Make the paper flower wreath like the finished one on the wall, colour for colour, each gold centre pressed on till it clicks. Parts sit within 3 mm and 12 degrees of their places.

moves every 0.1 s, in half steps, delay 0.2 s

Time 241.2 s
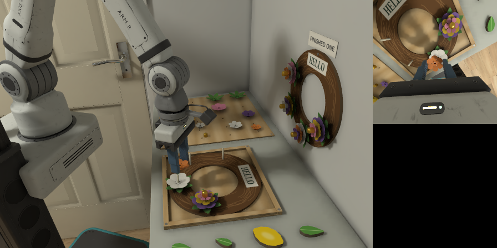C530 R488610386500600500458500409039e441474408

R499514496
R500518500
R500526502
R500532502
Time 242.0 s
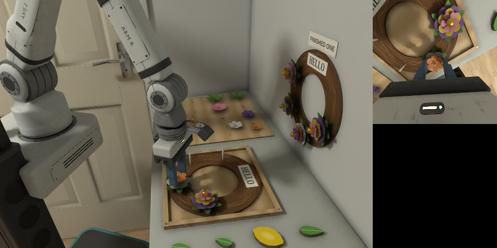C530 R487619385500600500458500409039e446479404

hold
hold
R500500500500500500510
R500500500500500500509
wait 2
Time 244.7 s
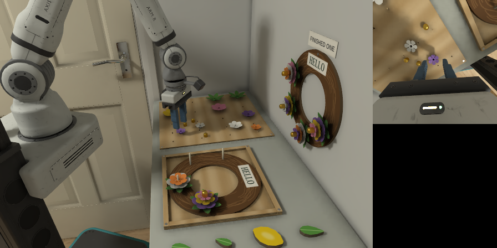C530 R487618451500600499454499411039e447476443

hold
R500500500
hold
hold
hold
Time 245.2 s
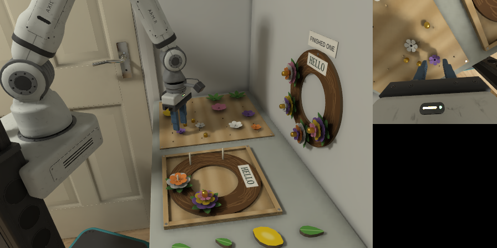C530 R487619452500600499454499411039e448477444

hold
R500512500
R500524500
R500524500
R500516500500500500497
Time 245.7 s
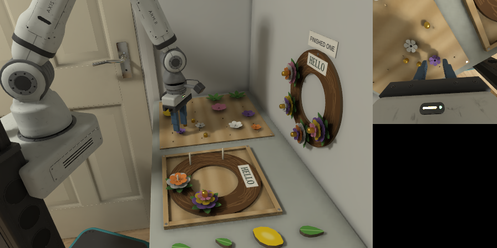C530 R487622452500600499454499411039e450478444

R500510500502500500496
R500508500
R500504500500500500500
R500500500500500500497
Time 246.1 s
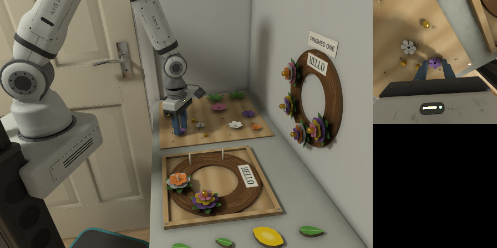C530 R487625452500600500454500411035e452480444

hold
R500500500500500500497
hold
hold
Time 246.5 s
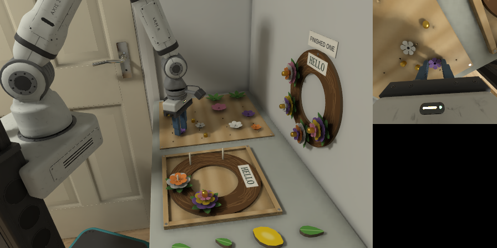C530 R487625452500600500454500411031e452480444

hold
hold
hold
R500500500500500500497
R500500500500500500496
R500500500500500500509
hold
R500500500500500500509
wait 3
R500486500
R500470498
R499448490
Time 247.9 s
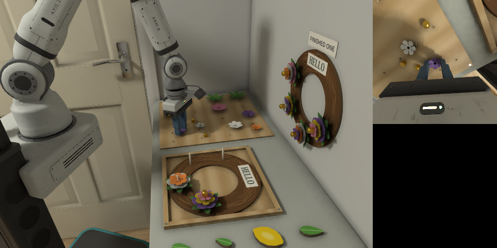C530 R487625452500600500454500411029e451480444

R501434476500498500500
R501440446500488500500
R503458416498478500500
R503478398498474500500
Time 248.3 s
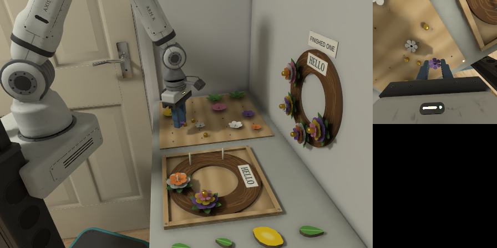C530 R488613449500600500455500410029e442472439

R503492394498472500500
R503500394498472500500
R506502392498472502500
R504502392498472502500
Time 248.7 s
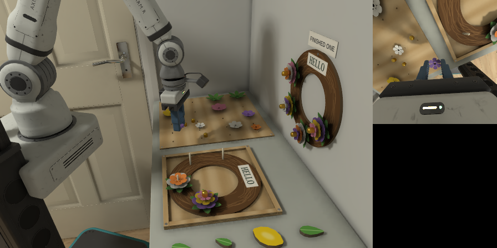C530 R488609428500600500474500404029e440471428

R504500392498470500500
R503500394498472500500
R503500400498474500500
R504502422498480500500
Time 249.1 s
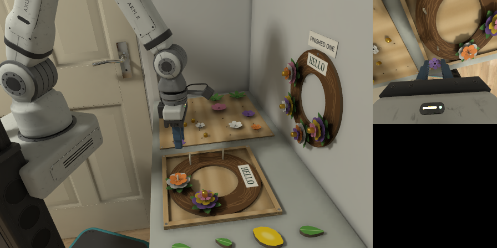C530 R489609405500600500495500400029e440472416

R503502448500486500500
R502500470500492500500
R500500482498494500500
R501500492
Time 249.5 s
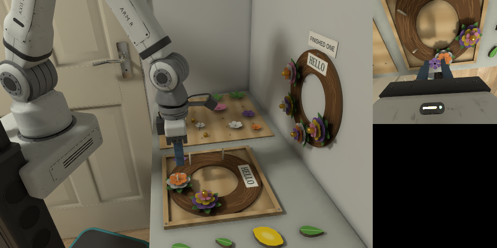C530 R489609390500600500508500400029e441473410

hold
hold
hold
hold
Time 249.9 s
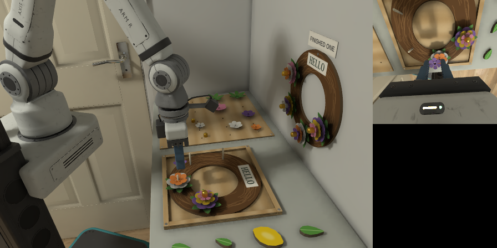C530 R489609389500600499510499400029e441474410

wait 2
R494504487
R487510476
R489512478
R493512489
R496514498
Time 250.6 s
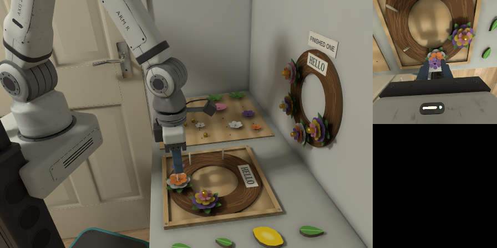C530 R487611385500600500510500400029e441474407

R498514500
R500518500
R502522500
R502520500
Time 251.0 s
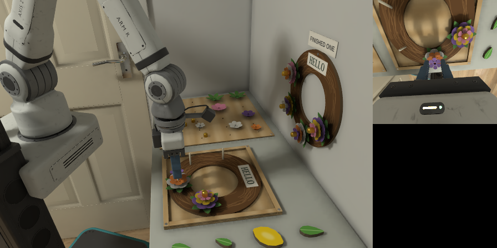C530 R487614385500600500509499400029e443476406

R500512500
R500506500
hold
R500500500
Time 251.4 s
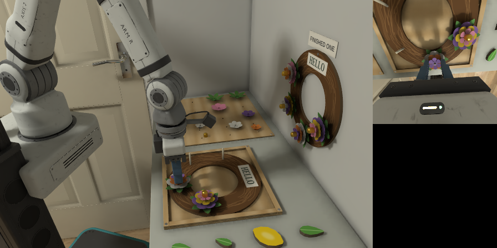C530 R487617385500600499510499400029e445478405

hold
R500500500500500500510
R500500500500500500507
hold
hold
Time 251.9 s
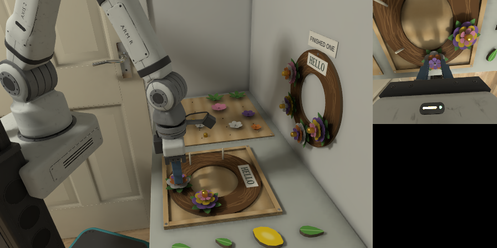C530 R487617385500600499509499400032e445478405

hold
hold
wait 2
R501478504
R504460515500500500485
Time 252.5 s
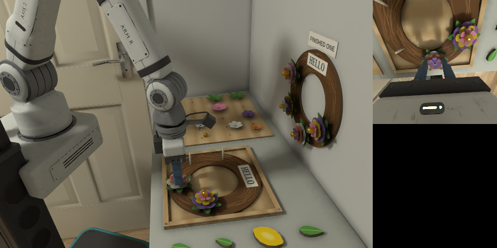C530 R487617385500600499510499400036e445478405

R516464550
R529482586
R539494606
R537498607502500500500
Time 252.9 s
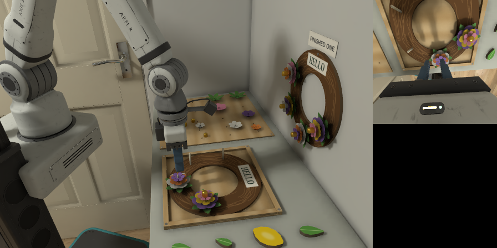C530 R490611395500600499509499400021e442474412

R535500605
R537500605
R539502608
R537504605
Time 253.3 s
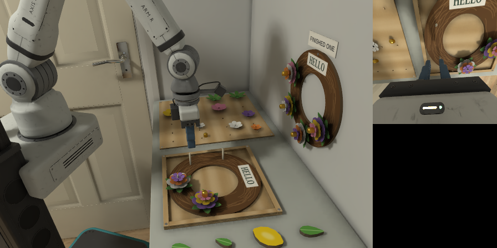C530 R498611417500600499509499400021e446475424

R536516601
R533528593
R524532567
R515528538
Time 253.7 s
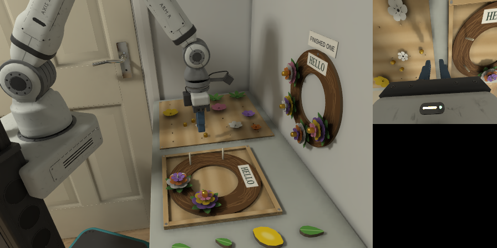C530 R506614438500600499509499400021e452479435

R508522517
R503516508
R501510504
hold
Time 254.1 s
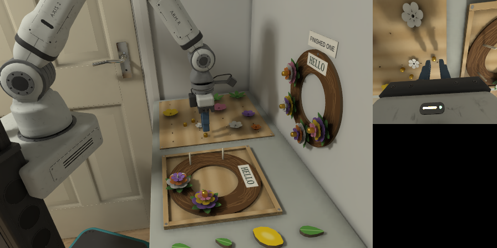C530 R508619444500600500509500400021e456483438

hold
hold
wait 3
R498512500
R498524502
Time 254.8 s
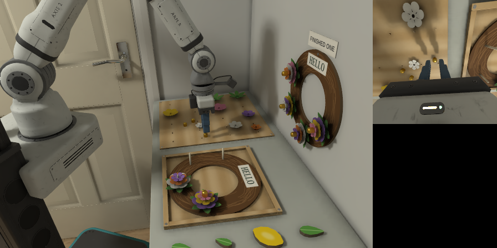C530 R508619444500600500509500400021e457483438

R498528502
R500522500
hold
R500504500
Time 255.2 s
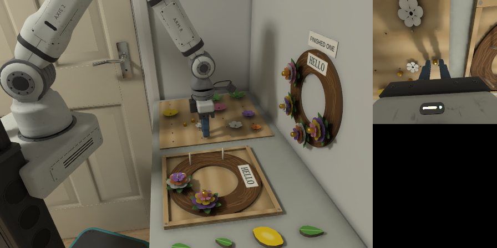C530 R508624444500600500509500400021e460486439

hold
R498500500500500500478
hold
hold
hold
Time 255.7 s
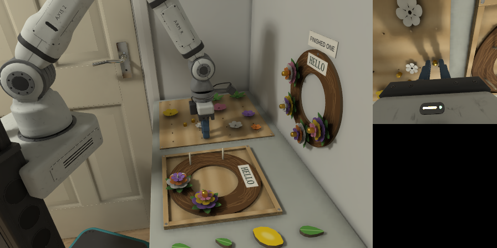C530 R508625444500600500509500400015e460486439

hold
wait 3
R500486500
R500470498
R497448492
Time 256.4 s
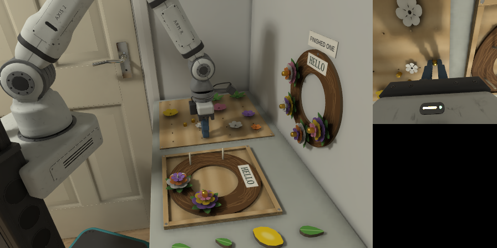C530 R508625444500600500509500400012e459486439

R493434479
R484438452
R475456422
R470478405
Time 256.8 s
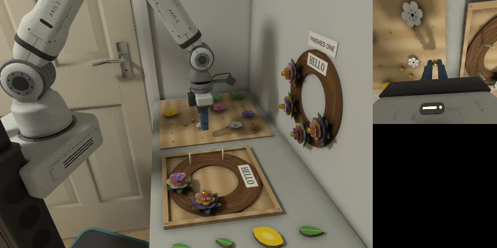C530 R507613441500600500510500400012e451478435

R468492401
R468500401
R468500401
R468500399
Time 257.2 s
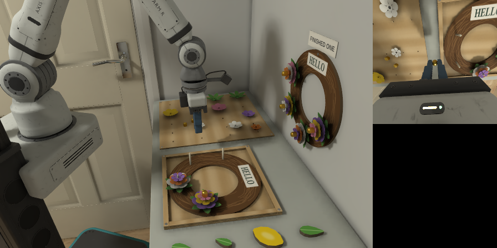C530 R500609421500600501509501400012e446474425

R466500399
R468500401
R471500408
R477500429498500502500
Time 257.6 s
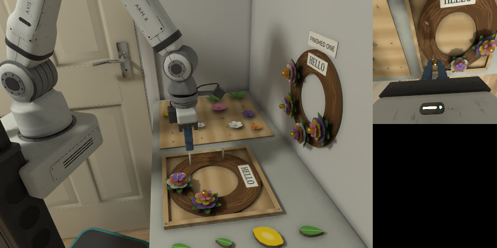C530 R493609400500600501509501400012e442474414

R484500454
R491500473
R496500483
R497500492
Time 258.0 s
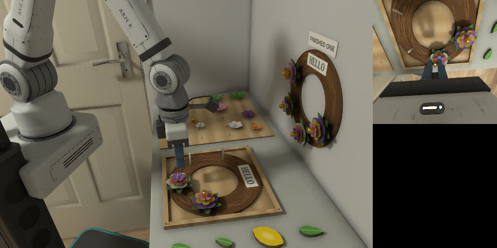C530 R489609387500600500509500400012e440474408

hold
hold
hold
hold
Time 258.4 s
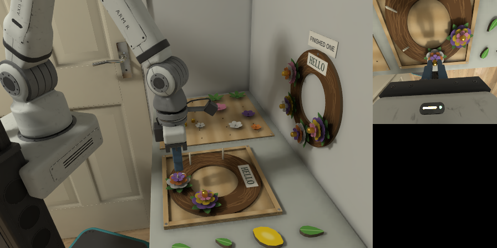C530 R488609385500600500509500400012e440474408

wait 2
R496506498
R492514497
R492514497
R496510498
R500512500
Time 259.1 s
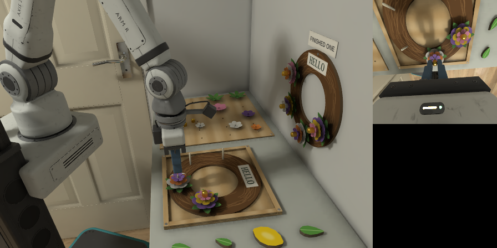C530 R487611385500600500509500400012e441475407

R500516500
R500516500
R500512500
R500508500
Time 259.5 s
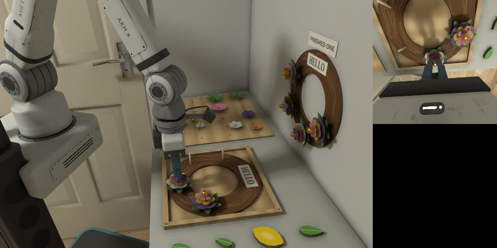C530 R487614385500600500509500400012e443476406

hold
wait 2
R500500500500500500510
R500500500500500500506
hold
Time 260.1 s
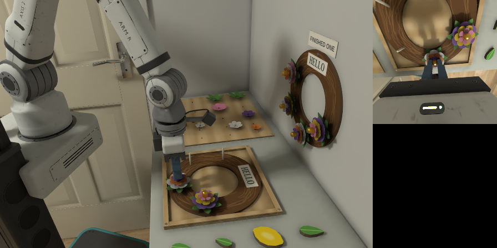C530 R487615385500600500509500400012e444477405

hold
hold
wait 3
R500488500
R500480500
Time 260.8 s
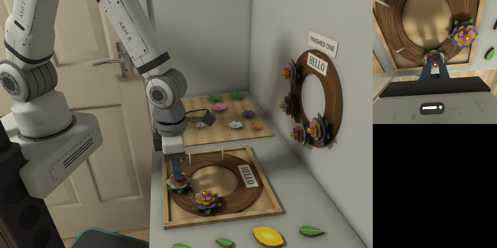C530 R487615385500600500509500400018e444477405

R500484500
hold
R502498500
R500498502500500500481
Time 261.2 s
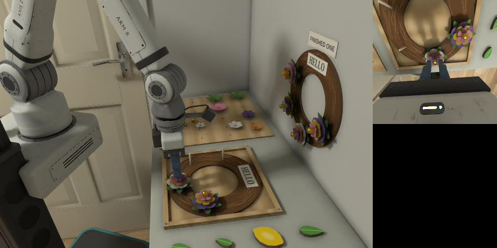C530 R487613385500600500509500400018e442475406

hold
R500500500
hold
hold
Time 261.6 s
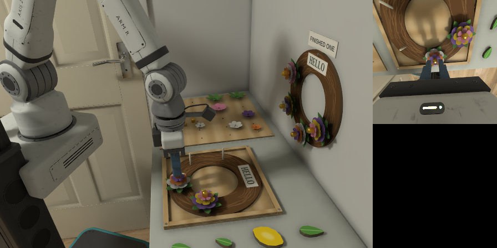C530 R487612385500600500509500400012e442475406

hold
R500502500
R500504500
R500508500
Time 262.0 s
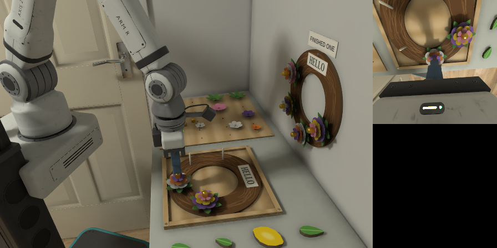C530 R487612385500600500509500400000e442475406

hold
hold
hold
R500508500
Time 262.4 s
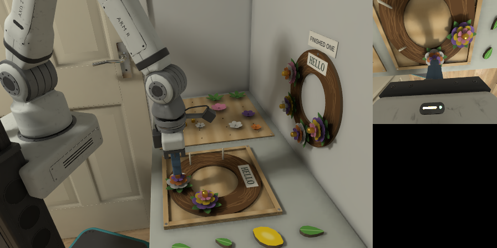C530 R487613385500600500509500400000e442476406

R500514500
R500518500
R500522500
hold
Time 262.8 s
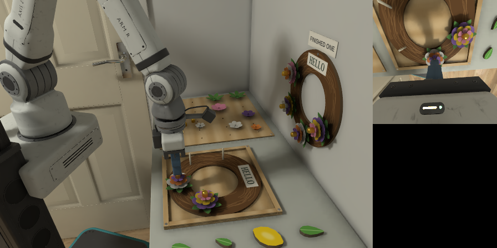C530 R487614385500600500509500400000e443476406

hold
R503504508
R505488521500500500540
R515482556500500500540
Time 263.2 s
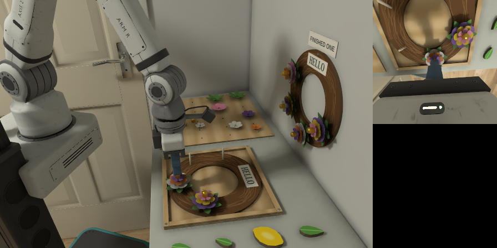C530 R487613385500600500509500400000e443476406

R523484590500498500540
R529494606500498500540
R529498606500498500540
R529498606502498500540
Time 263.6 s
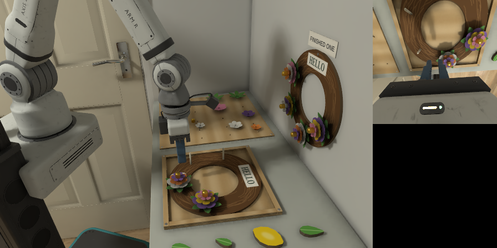C530 R492611401500600499510499401025e443474416

R529500608502498500532
R529502608
R529500606
R529498606502498498500
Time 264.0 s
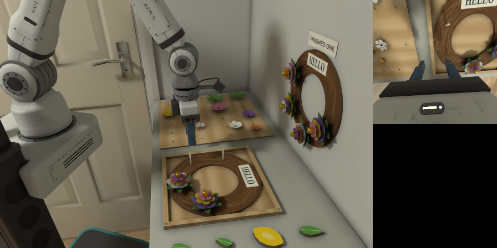C530 R498611424499600499511499401061e446475427

R529500606
R529500608
R529500606500498500500
R529498606
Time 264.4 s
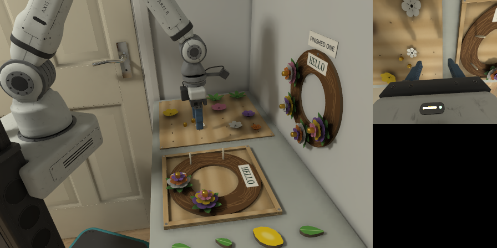C530 R504611446500600500512500401066e449477439

R529500606
R529500606502498500500
R527500606
R529500606
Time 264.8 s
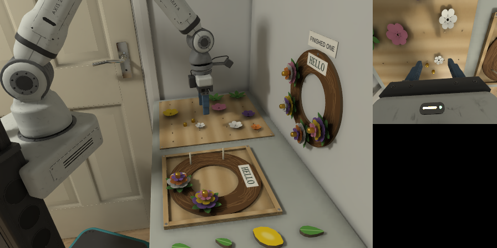C530 R510611469500600499513499401066e452482451

R529500606502498498500
R529502606
R527504604
R526514600500498500500
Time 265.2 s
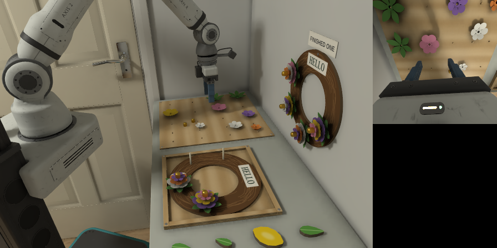C530 R516611492500600500515500401066e455488462

R525526592
R518532567
R511530540
R506522517
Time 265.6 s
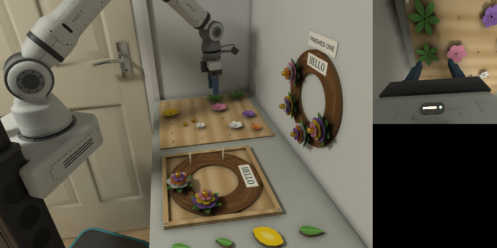C530 R521616510500600499515499401066e459499473

R501516508
R501508504
hold
hold
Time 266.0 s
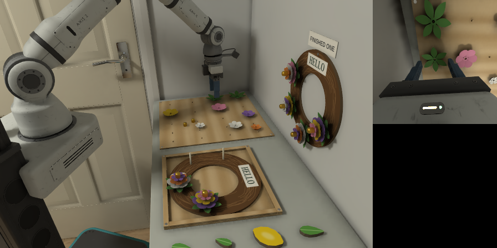C530 R522619513500600499515499401066e461502475

hold
R498500500500498500500
hold
hold
hold
